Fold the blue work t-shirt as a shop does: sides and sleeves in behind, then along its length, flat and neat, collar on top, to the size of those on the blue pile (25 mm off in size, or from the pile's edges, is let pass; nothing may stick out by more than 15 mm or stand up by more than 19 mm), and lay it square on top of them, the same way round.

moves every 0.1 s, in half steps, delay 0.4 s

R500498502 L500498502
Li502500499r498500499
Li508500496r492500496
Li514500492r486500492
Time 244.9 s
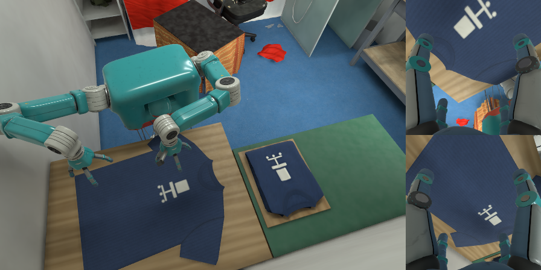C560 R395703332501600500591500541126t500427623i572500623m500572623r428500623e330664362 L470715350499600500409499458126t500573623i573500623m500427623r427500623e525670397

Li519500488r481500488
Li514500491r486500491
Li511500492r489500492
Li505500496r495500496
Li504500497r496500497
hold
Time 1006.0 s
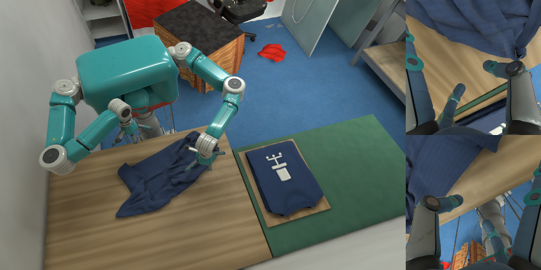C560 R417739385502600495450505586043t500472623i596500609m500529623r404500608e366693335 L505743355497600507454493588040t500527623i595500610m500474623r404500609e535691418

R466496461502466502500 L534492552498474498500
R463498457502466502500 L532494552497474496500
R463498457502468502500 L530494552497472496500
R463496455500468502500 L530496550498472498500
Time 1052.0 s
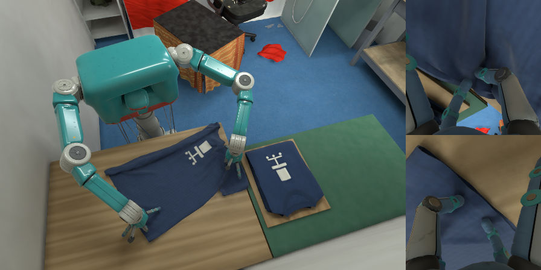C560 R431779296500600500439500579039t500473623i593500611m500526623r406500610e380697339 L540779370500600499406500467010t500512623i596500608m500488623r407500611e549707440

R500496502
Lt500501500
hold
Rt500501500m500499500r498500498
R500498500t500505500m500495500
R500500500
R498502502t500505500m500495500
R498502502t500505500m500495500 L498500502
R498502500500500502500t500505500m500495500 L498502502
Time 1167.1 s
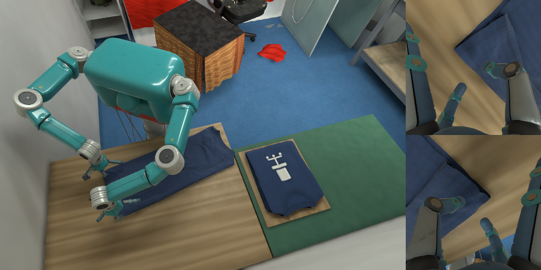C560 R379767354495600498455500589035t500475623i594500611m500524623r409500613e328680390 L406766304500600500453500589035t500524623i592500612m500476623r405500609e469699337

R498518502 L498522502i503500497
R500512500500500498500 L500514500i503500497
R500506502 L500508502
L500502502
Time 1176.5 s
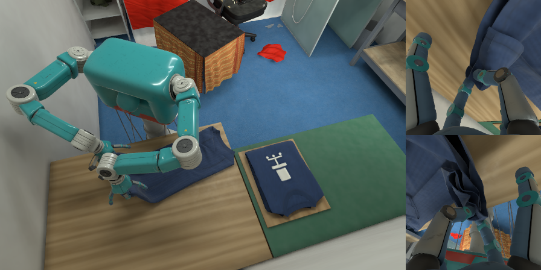C560 R399742364523596517455495589000t500495621i575500622m500507625r424500622e326676392 L422742316510596475457527586000t500509621i575500622m500496624r425500622e487680337

R542472524 L542472522496500501500
R544472522504500497500 L544472522496500501500
R544474524503500495500 L544474522496500501500
R544474524503500495500 L544474524496500501500
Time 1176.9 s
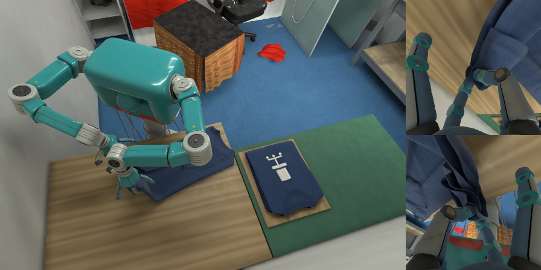C560 R408735369527594520454494589000t500495621i575500622m500507625r424500622e329673391 L431735319510595470457531585000t500509621i575500622m500496624r425500622e496676338

R544476524504500497500 L544476524496500499500
R544478524504500497500 L546478523496500499500
R542482522501500496500 L542482522
R537484519501500496500 L535486519498500500500
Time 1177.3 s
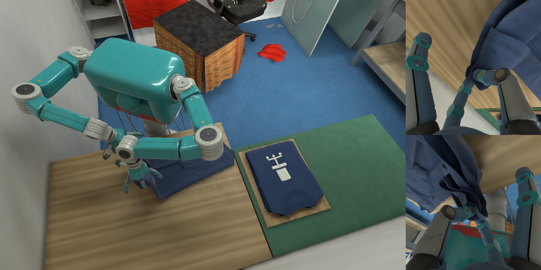C560 R417730374529593522454493589000t500495621i575500622m500507625r424500622e335671390 L440730324509594467457534584000t500509621i575500622m500496624r425500622e506672341

R529488516 L529488516
R522490513 L522490513498500500500
R515494508502500498500 L514494510
R509496505 L509496507
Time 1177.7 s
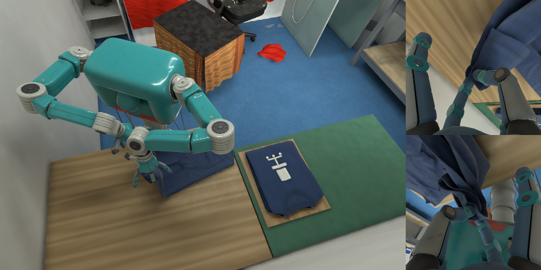C560 R427726379531592524454492588000t500495621i575500622m500507625r424500622e341669389 L449726329509593464457536583000t500509621i575500622m500496624r425500622e515669346

R505496503 L505496503
hold
hold
hold
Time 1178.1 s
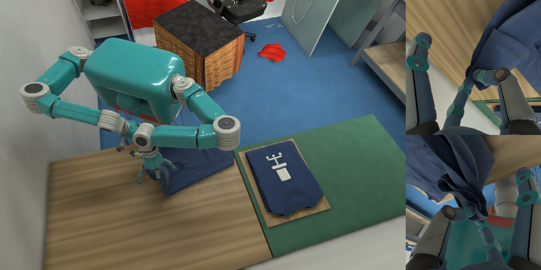C560 R431724381533591526454492588000t500495621i575500622m500507625r424500622e344669389 L454724331509592463457537582000t500509621i575500622m500496624r425500622e521668349

hold
hold
hold
hold
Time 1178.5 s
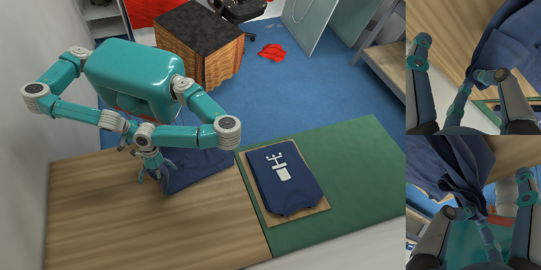C560 R431724381533591526454492588000t500495621i575500622m500507625r424500622e345669389 L454724331509593463457537582000t500509621i575500622m500496624r425500622e521668349

R500498500 L500498500498502500500
R497498496 L500498498 B498500500
R497498494 L497498494 B496500501
R497496494 L497496492 B495500501
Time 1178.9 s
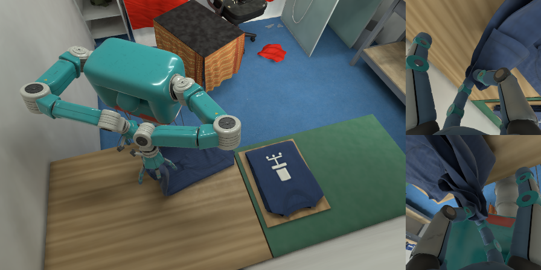C560 R431724381533591526454492588000t500495621i575500622m500507625r424500622e345669389 L454724331509593463457537582000t500509621i575500622m500496624r425500622e521668349

R497496490 L494496489 B493500502
R494498485 L493498483 B491500502
R493498483 L491498483 B490500503
R491498481500502502500 L491496481 B489500504
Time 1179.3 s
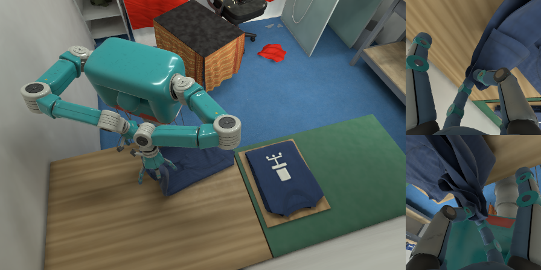C560 R431724381533591526454492588000t500495621i575500622m500507625r424500622e345669389 L454724331509592463458537582000t500509621i575500622m500496624r425500622e521668350

R491498479 L491496477 B487500504
R491496477 L491496477 B486500504
R488496475 L488496475 B486500503
R488498473 L484498472 B485500503
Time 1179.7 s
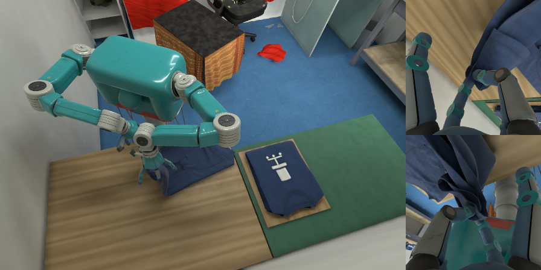C560 R431724381533591526454491588000t500495621i575500622m500507625r424500622e346670392 L454724331509592463457537582000t500509621i575500622m500496624r425500622e521669352

R488498472500502500500 L483498470500502500500e478498491 B484500504
R488496473 L486496472 B484501503
R488496473 L486494472498502500500 B484501503
R486498472 L485498470 B484501504
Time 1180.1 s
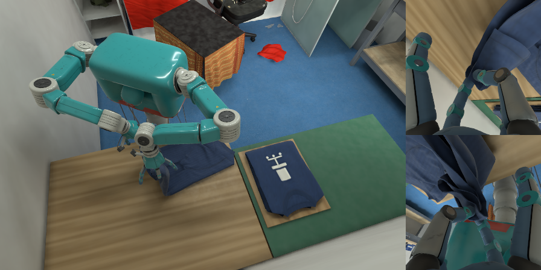C560 R431724381532591526454491588000t500495621i575500622m500507625r424500622e348671397 L455724331509592463457537582000t500509621i575500622m500496624r425500622e522670357

R488498472 L488498472 B485501504
R490496475498502500500 L488496475 B485501504
R491496477 L489496477 B486501504
R489498479 L489498477 B487501505
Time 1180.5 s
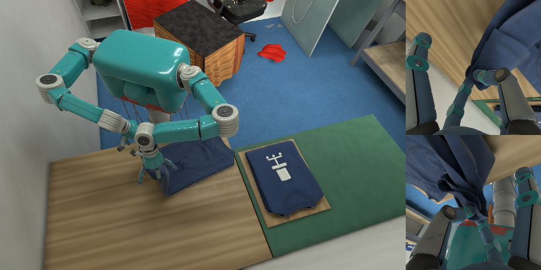C560 R431724381532591526454491588000t500495621i575500622m500507625r424500622e351672403 L454724331509592463457537582000t500508621i575500622m500496624r425500622e520670363

R491498479 L489498477500502500500 B488501505
R493496483 L491496483 B490501504
R494496489 L492496489 B492501504
R495498491500502500500 L492496489 B493501503
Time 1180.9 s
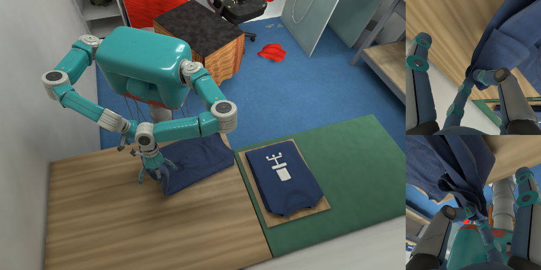C560 R432724381532591525454492588000t500495621i575500622m500507625r424500622e354673408 L454724331509592463457537582000t500508621i575500622m500496624r425500622e520671367

R495498491 L494498489 B495501503
R497496496 L495496495498502500500 B497502503
R498496498
R496496501 L496496501 B499502501
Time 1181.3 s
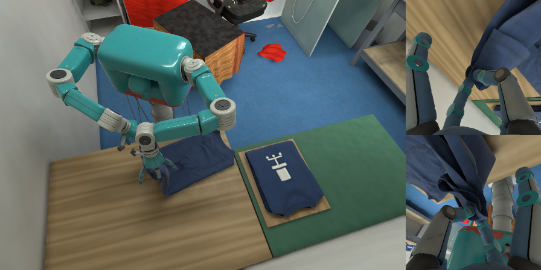C560 R432724381532591526454492588000t500495621i575500622m500507625r424500622e357674412 L455724331509592463457537582000t500508621i575500622m500496624r425500622e519672371

R494498501500502500500 L492498499 B499502501
R494498501 L492498499500502500500 B500502504
R496498499 L494496499 B500502506
R496496501500502500500 L494496499500502500500 B499502507
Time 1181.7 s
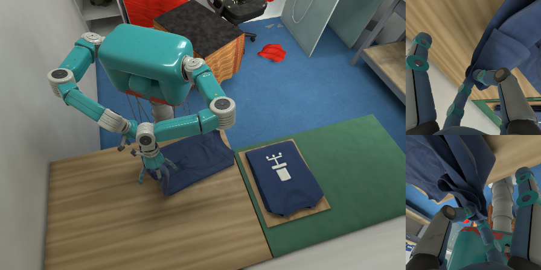C560 R432724381532591526454491588000t500495621i575500622m500507625r424500622e358674413 L455724331509592463457538582000t500508621i575500622m500496624r425500622e519672373

R494496503 L490496500 B499502509
R490496501500502500500 L486496498500502500500 B499503512
R490498498500504500500 L485498496500504500500 B499503513
R488498500500504500500 L481496497500504500500 B499504515
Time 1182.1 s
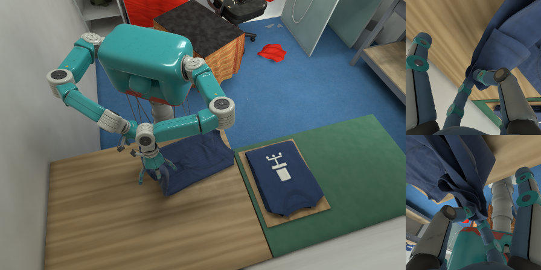C560 R432724381532591526453491588000t500495621i575500622m500507625r424500622e358675412 L455724331509592463457537582000t500508621i575500622m500496624r425500622e519672373

R486498500500504500500 L477496495498506500500 B498504516
R482498499500506500500 L473496494498506500500 B497505517
R480498499500508500500 L471496494500506500500 B496506519
R482496499500506500500 L469496493500506500500 B496507520
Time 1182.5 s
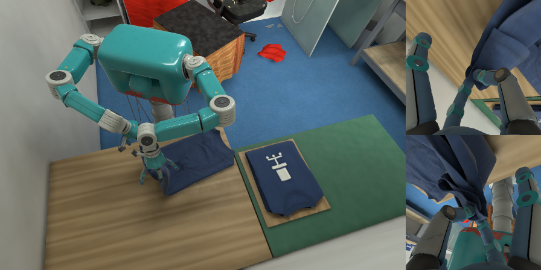C560 R433724381532591526452491588000t500495621i575500622m500507625r424500622e357674411 L456724331510592463456537582000t500508621i575500622m500496624r425500622e519672376

R479496497500506500500 L469496493500506500500 B496507523
R480498499500508500500 L468496491498508500500 B496508524
R477498497500508500500 L464498491498508500500 B496509524
R475498498500508500500 L460498492500508500500 B496510524
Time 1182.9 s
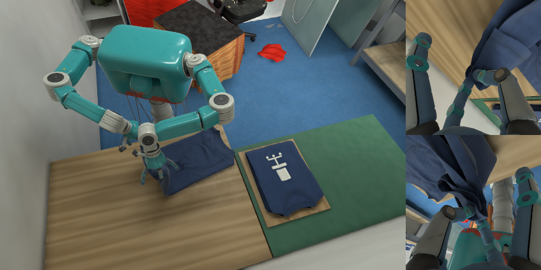C560 R433724380532591526452491587000t500495621i575500622m500507625r424500622e356674408 L457724331510592463455537581000t500508621i575500622m500496624r425500622e518673379

R473498498500508500500 L458496490500510500500 B495511525
R471496498500508500500 L458496490500510500500 B495512526
R473496498500510500500 L458496492498508500500 B495513527
R475498498500510500500 L460496490498508500500 B495515526
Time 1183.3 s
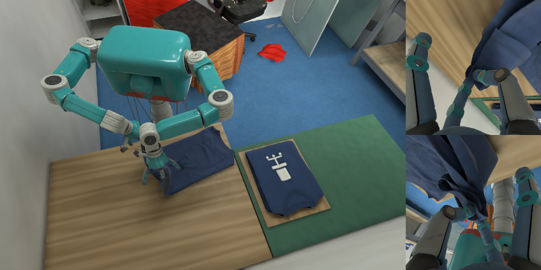C560 R434724380531591527451491587000t500495621i575500622m500507625r424500622e355674404 L458724331510592463454538581000t500508621i575500622m500496624r425500622e518674383

R471498498500510500500e472492504 L456498488500510500500 B495516527
R471496498500508500500e469490507 L456496490500510500500 B495517527
R471496498500508500500 L456496490500510500500 B494518525
R471498498500510500500 L456496490498510500500 B494519525
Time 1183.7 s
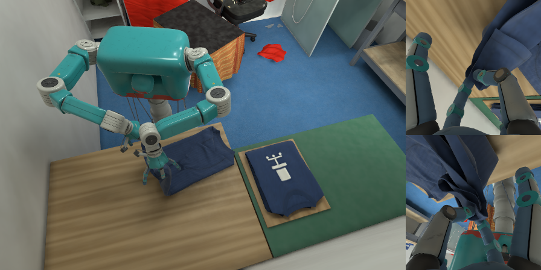C560 R434724380531591527451491587000t500495621i575500622m500507625r424500622e353673400 L459724331510592463454538581000t500508621i575500622m500496624r425500622e516674388

R472498500500510500500 L456496492498508500500 B494520527
R476496500500508500500 L462496490500508500500 B494521525
R473496498500508500500 L458498490500510500500 B494522524
R474496500500508500500 L458496492498508500500 B495523524
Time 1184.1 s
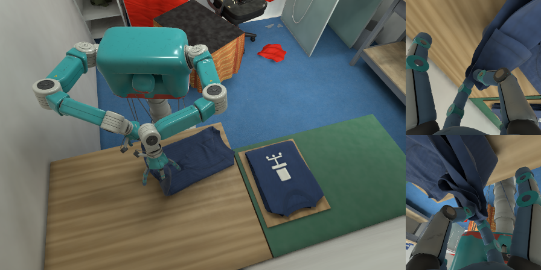C560 R434724380531591527451491587000t500495621i575500622m500507625r424500622e351672396 L458724331510592463455537581000t500508621i575500622m500496624r425500622e512675392

R476498500500508500500 L463494493498508500500 B495524521
R476498500500508500500 L462496491500508500500 B494526516
R472498500500510500500 L456498492500508500500 B494526517
R478496501500508500500 L465494497498508500500 B494527520
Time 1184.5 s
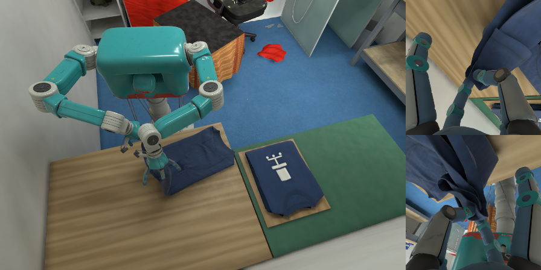C560 R435724380531591527450491586000t500495621i575500622m500507625r424500622e350671391 L459724331510592463454538580000t500508621i575500622m500496624r425500622e509676398

R488496500500506500500 L479496495498506500500 B494528515
R484498500500506500500 L475498494500506500500 B495529514
R482498503500504500500 L471496498500506498500 B495529513
R486498500500504500500 L477496495500506500500 B495530506
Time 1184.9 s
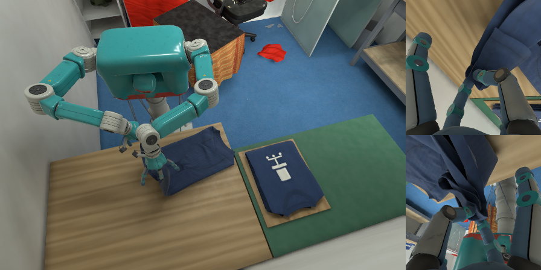C560 R434724380532591527452491587000t500495621i575500622m500507625r424500622e348670389 L458724330510592463455537581000t500508621i575500622m500496624r425500622e505676400

R482496501500506500500 L475496496500504500500 B495531505
R486496502 L480496499500504500500 B495531505
R492496503500502500500 L488496502 B495531504
hold
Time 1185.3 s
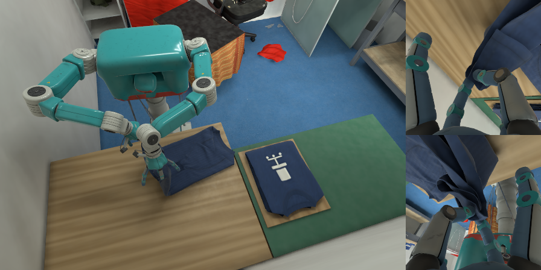C560 R434724380532591527452491587000t500495621i575500622m500507625r424500622e348670386 L457724330510592463456538581000t500508621i575500622m500496624r425500622e502677403

L498498500
R498498502 L496498501
R496496503500502500500 L494496503498502500500
R496496503 L494496503
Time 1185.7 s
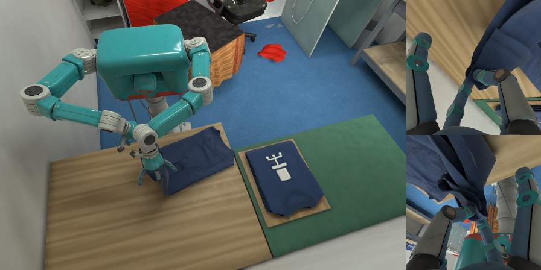C560 R432724380532591526453491588000t500495621i575500622m500507625r424500622e345670386 L455724330509592463457537582000t500508621i575500622m500496624r425500622e499677404

R498498500
R498498500 L498498500
hold
hold
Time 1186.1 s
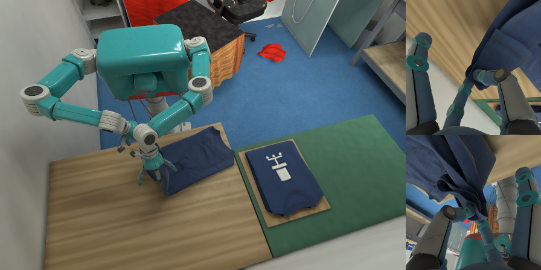C560 R432724380532591526454491588000t500495621i575500622m500507625r424500622e345670386 L455724330509592462457538582000t500508621i575500622m500496624r425500622e498677404

hold
B500500500
hold
hold
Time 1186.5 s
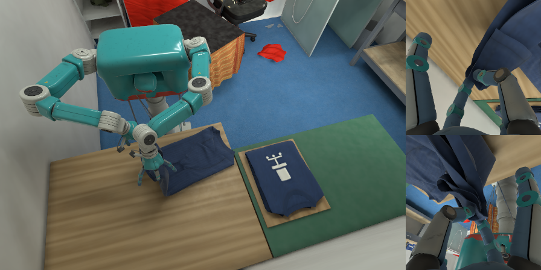C560 R432724380532591526454491588000t500495621i575500622m500507625r424500622e345670386 L454724330509592462457538582000t500508621i575500622m500496624r425500622e498677404

R505496505 L505496507
R503494506 L503494508
R498498500 L498498500
R496500499 L493500497
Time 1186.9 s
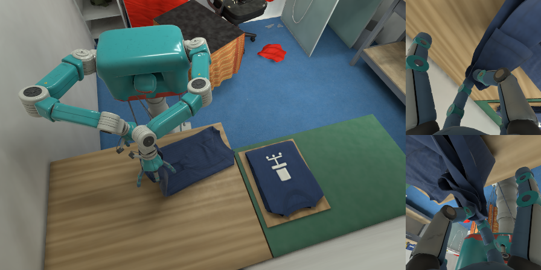C560 R431725379532591526454491588000t500495621i575500622m500507625r424500622e344670386 L454725328509592463457537582000t500508621i575500622m500496624r425500622e498677403

hold
hold
hold
hold
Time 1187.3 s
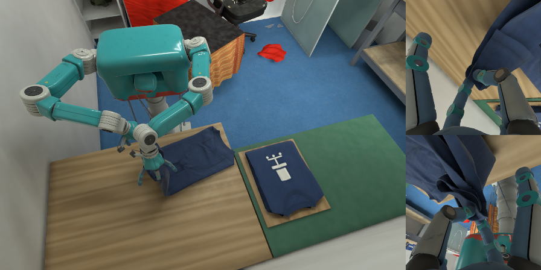C560 R432724380532591526454491588000t500495621i575500622m500507625r424500622e345670386 L454724330509592462457538582000t500508621i575500622m500496624r425500622e498677404

hold
hold
hold
R498496502
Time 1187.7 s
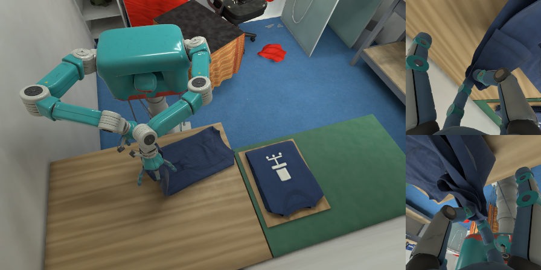C560 R432724380532591526454491588000t500495621i575500622m500507625r424500622e345670386 L454724330509592462457538582000t500508621i575500622m500496624r425500622e498677404

hold
hold
hold
hold
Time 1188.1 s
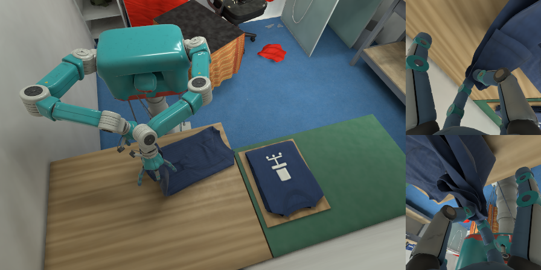C560 R432724380532591526454491588000t500495621i575500622m500507625r424500622e345670386 L454724330509592462457538582000t500508621i575500622m500496624r425500622e498677404

hold
hold
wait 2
R503496504 L503494504
R507494507 L509494505
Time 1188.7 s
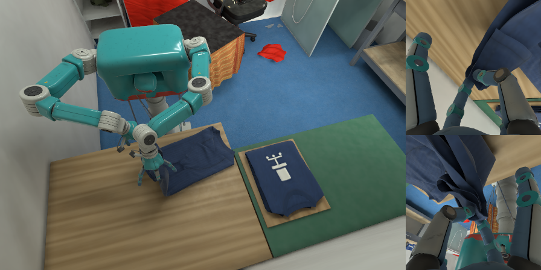C560 R432724380532591526454491588000t500495621i575500622m500507625r424500622e345670386 L454724330509592462457538582000t500508621i575500622m500496624r425500622e498677404

R516492512 L517492508
R523490517 L526490510
R529488520 L534488513
R534488525 L541488516
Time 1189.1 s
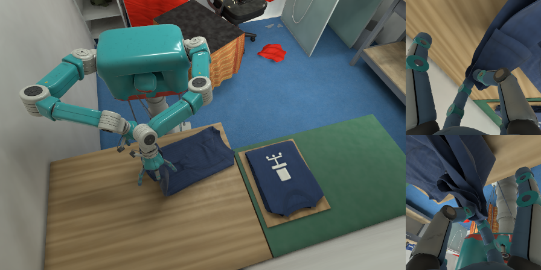C560 R432724380532591526454491588000t500495621i575500622m500507625r424500622e345670386 L455724330509592462457538582000t500508621i575500622m500496624r425500622e498677404

R541488528 L547488519
R545488530 L552488521502502500500
R545490530498502498500 L552490521
R545492530 L552492521
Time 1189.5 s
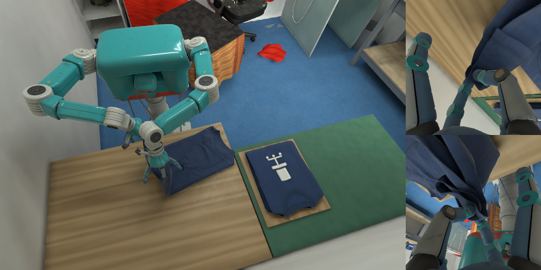C560 R437722384532591526454491588000t500495621i575500622m500507625r424500622e349668386 L461722332509592462457538582000t500508621i575500622m500496624r425500622e505676405

R545494528 L550494523
R547496527 L552496525
R547498527 L552498525
R547502527 L550500523
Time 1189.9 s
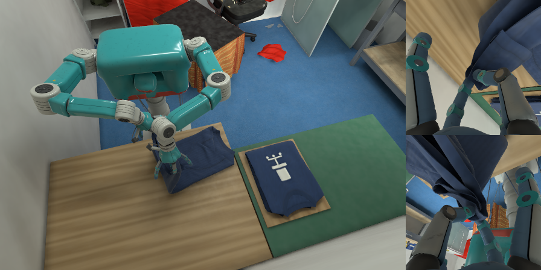C560 R448721391533591525454492589000t500495621i575500622m500507625r424500622e359666386 L474721336508592462458537582000t500508621i575500622m500496624r425500622e520674408

R546504525 L548504523
R546506525 L548506525
R546508525 L548508525502500500500
R544510526 L548510525
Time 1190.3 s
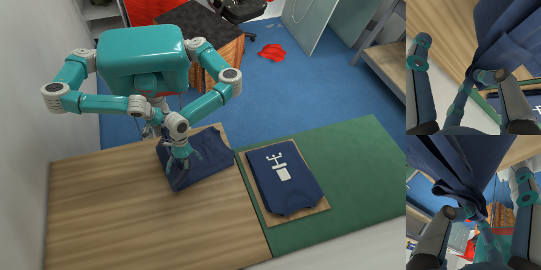C560 R457721396533591526454492589000t500495621i575500622m500507625r424500622e366666386 L484721341508592462458538582000t500508621i575500622m500496624r425500622e528674412

R542512524 L546512521
R540512522 L541512520
R533510517 L533510519
R524508515 L524506515
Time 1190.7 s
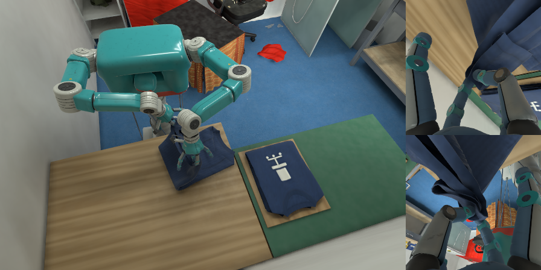C560 R468723401533591526454491589000t500495621i575500622m500507625r424500622e377666388 L494723346509593463458537583000t500508621i575500622m500496624r425500622e538674417

R516504510 L516504510
R507502507 L511502506
R503500504
hold
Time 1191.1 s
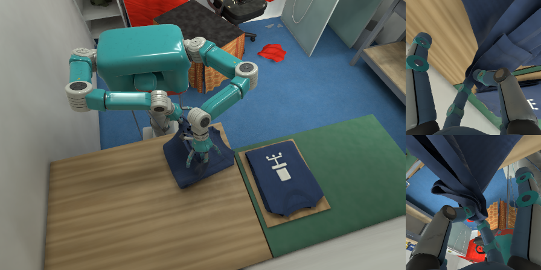C560 R476726405533591526455491589000t500495621i575500622m500507625r424500622e385668390 L503726350509593463458537583000t500508621i575500622m500496624r425500622e546676423

hold
hold
hold
hold
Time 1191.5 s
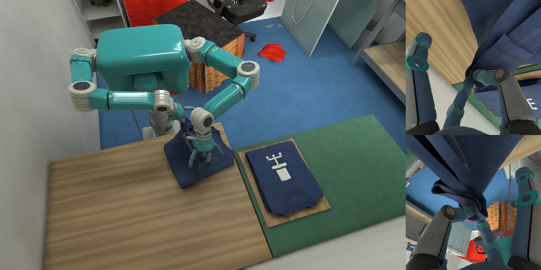C560 R477727406533591526455491589000t500495621i575500622m500507625r424500622e388669390 L505727350509593463458537583000t500508621i575500622m500496624r425500622e548676424

hold
hold
hold
hold
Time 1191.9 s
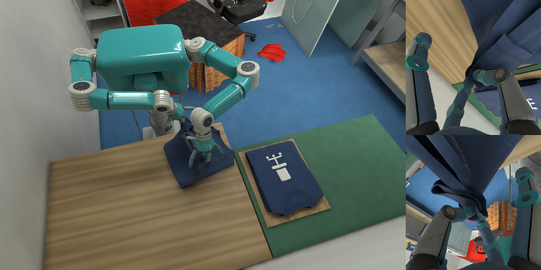C560 R477727406533591526455491589000t500495621i575500622m500507625r424500622e388669390 L505727350509593463458537583000t500508621i575500622m500496624r425500622e548676424

hold
hold
L498496500 B500500502
R498496500 L496496501 B500500503
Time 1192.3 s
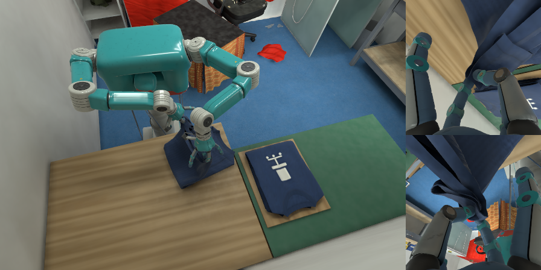C560 R477727406533591526455491589000t500495621i575500622m500507625r424500622e388669390 L505727350509593463458537583000t500508621i575500622m500496624r425500622e548676424

L496496501 B500500506
R496498501 L496498499498502500500 B500500510
R496498503500502500500 L494498499 B500500512
R496496501 L492496499500502500500 B500501513
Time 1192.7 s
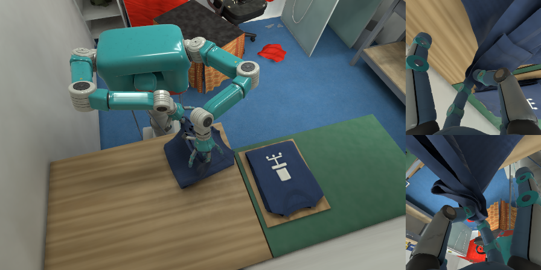C560 R477727406533591526455491589000t500495621i575500622m500507625r424500622e388669390 L505727350509593463458537583000t500508621i575500622m500496624r425500622e548676424

R491496497498504500500 L487496494500504500500 B500501514
R489498496 L482496491500504500500 B500502515
R489498494500504500500 L480496489500504500500 B500503516
R487498492500506500500 L476496487500506500500 B500503517
